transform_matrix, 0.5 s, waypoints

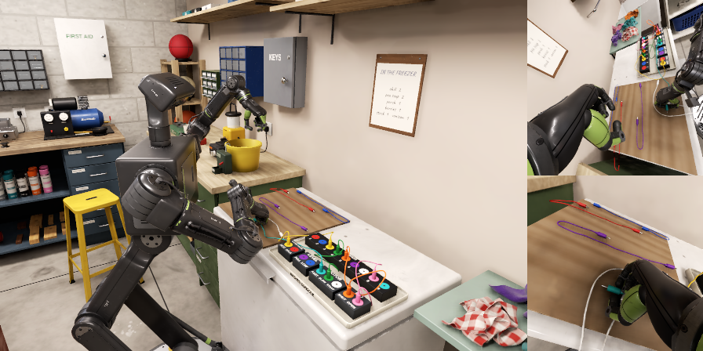R 305 265 5, -13 27 -95, 90 43 0, 10, tips 18 29 106, 18 65 107, 6 43 74, -10 41 66, -22 39 59. L 301 400 367, -1 0 -100, -87 50 0, 12, tips 18 -28 106, 18 -66 108, 7 -44 74, -10 -40 66, -22 -39 59. Base. Camera 340 -1010 686, 0 94 -34, 100 0 0
right matrix: -0.407 0.904 -0.128 0.305 0.863 0.427 0.271 0.265 0.299 0.000 -0.954 0.005; gripper: 0.010; thumb: 0.018 0.029 0.106; index: 0.018 0.065 0.107; middle: 0.006 0.043 0.074; ring: -0.010 0.041 0.066; little: -0.022 0.039 0.059
left matrix: -0.498 -0.867 -0.007 0.301 -0.867 0.498 -0.004 0.400 0.007 0.004 -1.000 0.367; gripper: 0.012; thumb: 0.018 -0.028 0.106; index: 0.018 -0.066 0.108; middle: 0.007 -0.044 0.074; ring: -0.010 -0.040 0.066; little: -0.022 -0.039 0.059
base: 0.000 0.000 0.000

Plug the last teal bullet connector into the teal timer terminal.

right matrix: -0.414 0.901 -0.128 0.305 0.859 0.434 0.272 0.264 0.300 0.002 -0.954 0.011; gripper: 0.000; thumb: 0.018 0.035 0.106; index: 0.019 0.055 0.108; middle: 0.006 0.044 0.074; little: -0.021 0.039 0.059
left matrix: -0.495 -0.869 -0.003 0.302 -0.869 0.495 0.006 0.400 -0.003 0.006 -1.000 0.367; thumb: 0.017 -0.028 0.108; middle: 0.006 -0.044 0.074; ring: -0.010 -0.040 0.065; little: -0.021 -0.040 0.058
